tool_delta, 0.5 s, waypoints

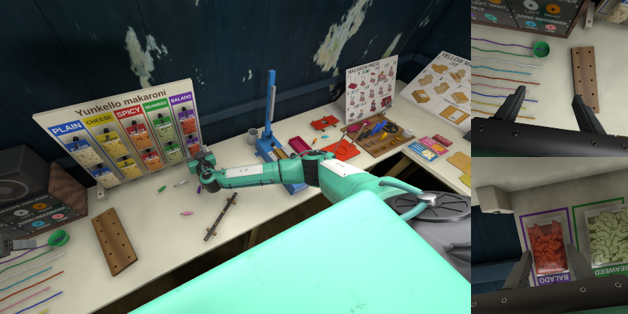R -173 642 565, -44 16 88, -89 0 -45, 55. L -540 515 115, -15 94 31, 90 0 43, 73. Base. Camera 748, 1 78 63, 100 -1 0

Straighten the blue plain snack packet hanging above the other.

R501500496500500500518 L500500500 B500500500
